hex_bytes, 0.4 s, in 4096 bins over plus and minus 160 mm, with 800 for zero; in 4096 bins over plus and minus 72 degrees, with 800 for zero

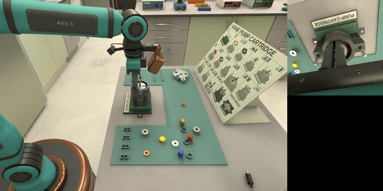R -39 390 564, 0 100 -1, 1 1 100, 4. Camera 496, -1 63 78, 100 1 0

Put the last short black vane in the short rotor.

8007F87B2800800800DF3
